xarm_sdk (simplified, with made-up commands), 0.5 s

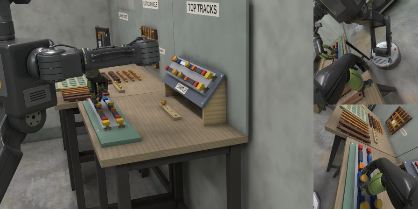R 383 -32 65, 0 -1 -100, 88 47 -1, 26, tips 14 27 124, 24 67 125, 6 68 125, -10 41 58, -22 40 52. L 403 320 66, 0 0 -100, 66 75 0, 30, tips 15 -24 124, 24 -69 125, 6 -70 125, -10 -40 66, -21 -39 60. Base. Camera -781 -1276 516, 75 59 -28, 60 -80 -6
right.set_servo_cartesian([383.2, -31.6, 64.7, -179.5, 0.5, 118.0])
right.set_gripper_position(226)
right.move_thumb(14.4, 26.9, 124.0)
right.move_index(24.4, 66.7, 124.9)
right.move_middle(5.9, 68.0, 124.9)
right.move_ring(-9.9, 40.9, 57.7)
right.move_little(-21.9, 40.1, 52.5)
left.set_servo_cartesian([402.9, 320.1, 66.2, 180.0, -0.1, 138.7])
left.set_gripper_position(270)
left.move_thumb(15.2, -24.0, 124.3)
left.move_index(23.9, -69.1, 125.2)
left.move_middle(6.0, -69.8, 125.4)
left.move_ring(-9.8, -40.0, 66.1)
left.move_little(-21.1, -38.7, 59.8)
base.move(0.0, 0.0, 0.0)

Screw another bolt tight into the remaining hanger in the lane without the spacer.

right.set_servo_cartesian([383.9, -31.1, 65.3, -179.3, 0.0, 164.2])
right.set_gripper_position(258)
right.move_thumb(15.4, 24.9, 123.9)
right.move_index(23.4, 69.3, 124.9)
right.move_middle(5.8, 69.0, 124.9)
right.move_ring(-9.9, 39.9, 63.7)
right.move_little(-21.3, 39.2, 57.2)
left.set_servo_cartesian([403.2, 321.2, 65.4, 180.0, -0.1, 138.8])
left.move_thumb(15.3, -23.9, 124.3)
left.move_index(23.9, -68.9, 125.2)
left.move_middle(5.9, -69.8, 125.4)
left.move_ring(-9.8, -40.0, 66.0)
left.move_little(-20.9, -38.7, 59.8)
base.move(0.0, 0.1, 0.0)
